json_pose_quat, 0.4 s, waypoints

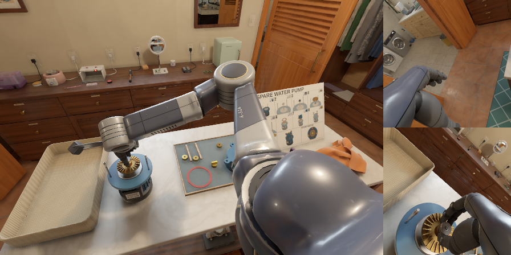R 533 -148 182, 0 0 -100, 92 -38 0, 17, tips 15 29 124, 24 60 125, 7 63 125, -10 43 56, -22 41 51. L 379 443 316, 0 0 -100, -94 -35 -1, 96, tips 15 12 123, 21 -106 124, 4 -106 125, -13 -107 122, -28 -104 102. Base. Head -43 40. Camera 79 -40 660, 57 -53 -63, -68 -73 0
{"right": {"position": [0.533, -0.148, 0.182], "rotation": [0.001, -0.832, -0.555, -0.002], "gripper": 0.017, "thumb": [0.015, 0.029, 0.124], "index": [0.024, 0.060, 0.125], "middle": [0.007, 0.063, 0.125], "ring": [-0.010, 0.043, 0.056], "little": [-0.022, 0.041, 0.051]}, "left": {"position": [0.379, 0.443, 0.316], "rotation": [0.003, -0.821, 0.571, -0.001], "gripper": 0.096, "thumb": [0.015, 0.012, 0.123], "index": [0.021, -0.106, 0.124], "middle": [0.004, -0.106, 0.125], "ring": [-0.013, -0.107, 0.122], "little": [-0.028, -0.104, 0.102]}, "base": [0.000, 0.000, 0.000], "head": [-0.745, 0.700]}

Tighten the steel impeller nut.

{"right": {"position": [0.532, -0.149, 0.182], "rotation": [-0.002, -0.959, -0.283, -0.001], "gripper": 0.003, "thumb": [0.015, 0.031, 0.124], "middle": [0.007, 0.062, 0.125], "ring": [-0.010, 0.042, 0.056], "little": [-0.021, 0.041, 0.051]}, "left": {"position": [0.379, 0.442, 0.316]}}
